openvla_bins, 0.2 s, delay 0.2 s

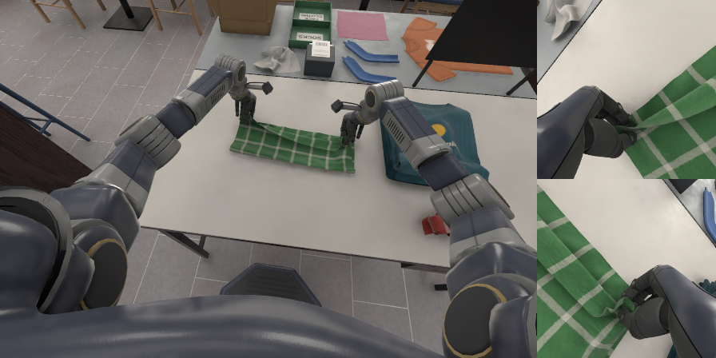R 269 -130 776, 1 73 68, -1 -68 73, 0, tips 15 44 122, 21 58 125, 4 58 124, -13 56 122, -28 59 109. L -77 -213 822, -10 72 69, -29 64 -71, 0, tips 15 -41 124, 21 -54 126, 4 -53 126, -12 -53 122, -28 -54 109. Base. Head 8 62. Camera 1460, 0 -47 -88

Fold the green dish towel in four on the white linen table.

129 127 126 134 128 128 64 128 126 128 128 130 128 128 130 128 128 131 128 128 131 128 128 126 127 134 129 127 53 128 131 128 128 125 128 128 125 128 128 123 128 128 124 128 128 128 128 128 128
